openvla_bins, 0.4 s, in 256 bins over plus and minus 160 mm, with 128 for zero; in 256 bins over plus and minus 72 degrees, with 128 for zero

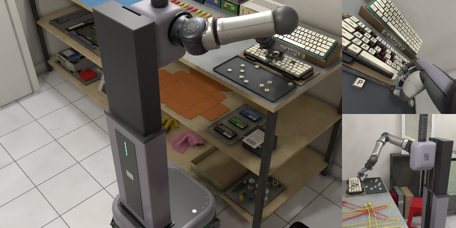R 431 -215 1727, 3 78 62, 93 -25 27, 6, tips 14 26 90, 15 50 91, 5 38 53, -8 36 47. Base. Camera 976, -4 -78 -62

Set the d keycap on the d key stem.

125 98 166 131 186 174 0 128 128 128 128 128 128 128 128 128 128 128 128 128 128 128
